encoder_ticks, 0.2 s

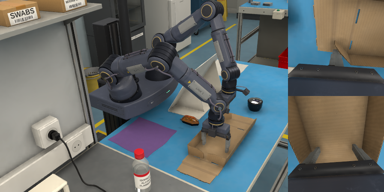R joints -3 68 9 80 -44 44 -51, 534 -87 15, 0 0 -100, 100 4 0, 99. L joints -8 55 -8 98 -23 34 26, 466 157 43, -6 0 -100, 4 -100 0, 0. Torso joints 588. Base. Camera 1032 -1103 880, -59 66 -47, 77 63 -8
2016,2819,2153,2962,1551,2544,1472,99,1952,2678,1952,3160,1788,2438,2347,0,588,0,0,2048

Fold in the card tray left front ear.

2019,2834,2147,2960,1546,2530,1475,100,1931,2689,1948,3142,1786,2421,2366,0,587,0,0,2048
